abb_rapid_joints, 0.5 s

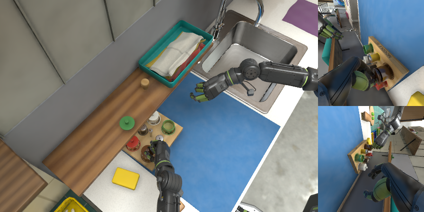R joints 84 57 -82 86 113 -39 -93, 632 -244 175, 75 3 -66, -4 100 0, 43, tips 15 18 125, 24 75 125, 6 76 125, -10 40 66, -21 39 60. L joints 82 32 -94 88 49 -32 -29, 650 62 95, 79 14 -60, -9 99 12, 1, tips 16 -35 125, 16 -58 126, 7 -45 63, -10 -43 56, -22 -42 51. Torso joints 476. Base. Camera 427 283 1038, 29 -38 -88, -79 -61 0
T_ROB_R: MoveAbsJ [84.3,56.9,-82.4,85.7,112.7,-38.6,-93.4], vmax, fine, tool0;
T_ROB_R: g_MoveTo 42.6;
T_ROB_R: Set_thumb [15.0,17.9,124.8];
T_ROB_R: Set_index [23.6,75.3,125.4];
T_ROB_R: Set_middle [6.2,75.7,125.3];
T_ROB_R: Set_ring [-9.8,40.5,65.7];
T_ROB_R: Set_little [-21.1,39.4,59.5];
T_ROB_L: MoveAbsJ [82.2,31.9,-93.5,87.9,48.9,-32.3,-29.0], vmax, fine, tool0;
T_ROB_L: g_MoveTo 1.4;
T_ROB_L: Set_thumb [16.4,-35.2,124.5];
T_ROB_L: Set_index [15.7,-58.5,125.5];
T_ROB_L: Set_middle [6.8,-44.7,62.8];
T_ROB_L: Set_ring [-9.9,-42.5,56.2];
T_ROB_L: Set_little [-22.0,-41.9,51.1];
Set_torso [476.2];
Set_base [0.0,0.0,0.0];

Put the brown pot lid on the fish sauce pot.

T_ROB_R: g_MoveTo 42.8;
T_ROB_R: Set_thumb [15.0,18.1,124.8];
T_ROB_R: Set_index [23.7,75.1,125.4];
T_ROB_R: Set_middle [6.3,76.1,125.4];
T_ROB_R: Set_ring [-9.8,40.4,65.1];
T_ROB_R: Set_little [-20.8,39.4,59.7];
T_ROB_L: MoveAbsJ [81.1,31.8,-93.5,87.5,47.8,-31.7,-28.6], vmax, fine, tool0;
T_ROB_L: g_MoveTo 0.0;
T_ROB_L: Set_thumb [16.6,-50.0,119.6];
T_ROB_L: Set_index [17.7,-44.2,120.4];
T_ROB_L: Set_middle [6.7,-44.7,62.7];
T_ROB_L: Set_ring [-10.0,-42.6,56.1];
T_ROB_L: Set_little [-21.7,-42.0,51.1];
Set_base [0.1,-0.2,0.0];
